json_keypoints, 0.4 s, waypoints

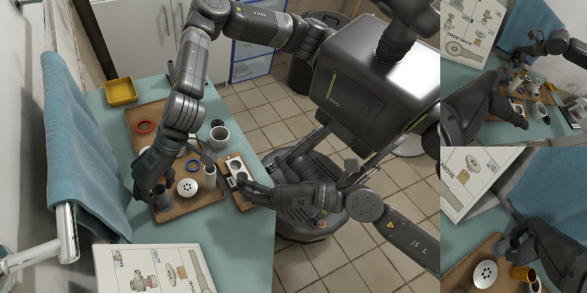R 680 -91 842, 0 0 -100, 99 13 0, 33, tips 15 23 124, 24 70 125, 6 70 125, -10 40 66, -22 39 60. L 454 13 875, -2 -94 -34, -100 1 0, 96, tips 15 12 123, 21 -106 124, 4 -106 125, -13 -107 122, -28 -104 102. Base. Camera 714 182 1392, -35 -45 -82, -82 57 4
{"right": {"points": [680.3, -90.9, 961.8, 654.1, -94.4, 841.8, 706.3, -87.8, 841.7], "thumb": [15.3, 22.6, 124.4], "index": [23.7, 70.1, 125.5], "middle": [6.1, 70.2, 125.2], "ring": [-9.7, 40.3, 66.4], "little": [-21.6, 38.9, 59.8]}, "left": {"points": [456.3, 125.5, 916.1, 396.5, 13.7, 875.0, 512.5, 11.9, 874.7], "thumb": [15.1, 12.0, 123.1], "index": [21.1, -105.7, 124.2], "middle": [4.0, -106.2, 125.3], "ring": [-12.5, -106.9, 121.5], "little": [-28.1, -104.4, 102.2]}, "base": [0.0, 0.0, 0.000]}

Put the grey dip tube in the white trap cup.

{"right": {"points": [680.3, -91.0, 961.9, 662.8, -93.3, 841.9, 697.6, -88.9, 841.9], "thumb": [15.3, 24.7, 124.4], "index": [23.8, 66.5, 125.5], "middle": [6.1, 64.4, 125.2], "ring": [-9.8, 40.3, 65.8], "little": [-21.4, 38.9, 60.0]}, "left": {"points": [456.4, 125.5, 916.1, 396.6, 13.7, 875.0, 512.6, 12.0, 874.6]}, "base": [0.1, 0.0, 0.000]}
